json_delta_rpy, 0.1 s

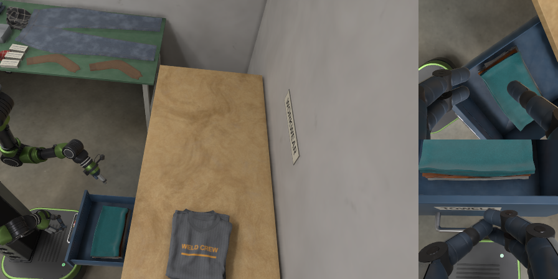R 284 -67 826, 55 3 -83, 9 -100 3, 0, tips 0 -4 144, 12 4 147, -12 6 146. L 442 165 928, 22 0 -98, 77 -61 17, 41, tips 0 30 146, 12 -28 147, -12 -28 147. Base. Camera 885 -568 2432, 6 57 -82, 99 3 10

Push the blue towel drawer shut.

{"right": {"position": {"x": -1.4, "y": 2.6, "z": -13.9}, "rotation": {"roll": -1.1, "pitch": -0.9, "yaw": 1.3}}, "left": {"position": {"x": -1.4, "y": 2.9, "z": 2.6}}}
